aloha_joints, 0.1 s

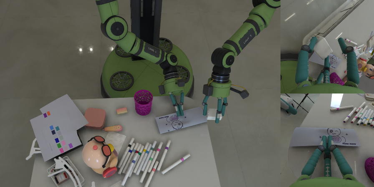R joints 33 -2 -105 57 -34 -67 -99, 481 54 23, 90 6 -42, 31 -78 55, 4. L joints 48 41 -84 92 28 -51 -30, 541 172 84, 52 -9 -85, 84 -15 53, 65. Torso joints 541. Camera 1025 -187 980, -57 8 -82, 14 99 0
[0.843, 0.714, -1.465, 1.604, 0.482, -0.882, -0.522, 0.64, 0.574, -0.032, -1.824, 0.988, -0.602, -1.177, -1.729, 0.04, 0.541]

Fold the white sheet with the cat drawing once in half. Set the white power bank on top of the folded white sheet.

[0.823, 0.614, -1.496, 1.579, 0.404, -0.925, -0.442, 0.54, 0.557, -0.062, -1.835, 0.908, -0.628, -1.147, -1.683, 0.07, 0.541]
